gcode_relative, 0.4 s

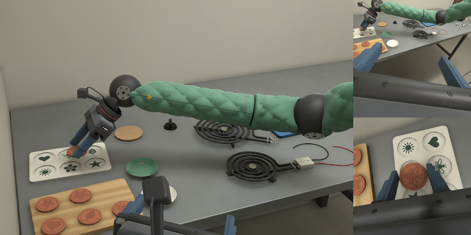R 1017 -126 64, 46 52 -72, 74 -67 0, 54. L 494 227 318, 30 -91 -28, -95 -29 -11, 110. Camera 286 618 702, 43 -77 -47, -87 -49 1

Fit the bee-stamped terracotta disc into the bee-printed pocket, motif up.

T1 G91 G1 X46.4 Y-20.3 Z-18.1 A0.0 B0.0 C0.0 S49.1
T2 G91 G1 X0.5 Y-0.3 Z-0.3
